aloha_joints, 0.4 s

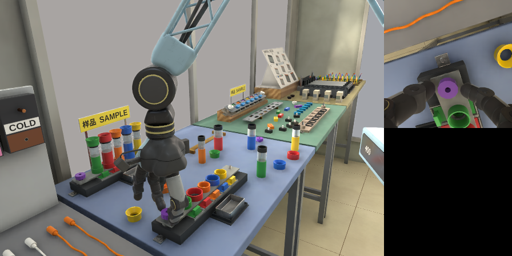R joints -16 31 -1 114 1 35 57, 631 154 66, 0 0 -100, 74 -68 0, 35, tips 0 -31 176, 30 99 175, 0 28 177, -30 98 175. Torso joints 505. Base. Camera 428 648 426, 25 -92 -31, -97 -25 -4
[-0.278, 0.547, -0.016, 1.995, 0.013, 0.603, 0.995, 0.23, 0.000, -0.031, 0.176, 0.030, 0.099, 0.175, 0.000, 0.028, 0.177, -0.030, 0.098, 0.175, 0.505, 0.000, 0.000, 0.000]

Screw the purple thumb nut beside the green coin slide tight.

[-0.089, 0.547, 0.220, 1.999, -0.208, 0.615, 0.323, 0.24, 0.000, -0.031, 0.176, 0.030, 0.122, 0.158, 0.000, 0.029, 0.177, -0.030, 0.122, 0.159, 0.504, 0.000, 0.000, 0.000]
